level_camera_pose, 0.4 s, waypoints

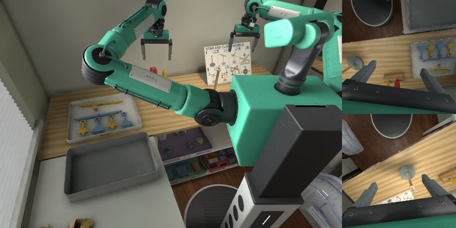R 378 424 1006, 0 100 0, -100 0 -1, 110. L -58 423 890, 0 100 0, -100 0 -1, 110. Base. Camera 890, 1 66 75, 100 -2 0
R594606501500600500400500499110 L486606473500600500400500499110 B500500500

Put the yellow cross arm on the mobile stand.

R595606501500600500400500499110 L486605473500600500400500499110 B550583458
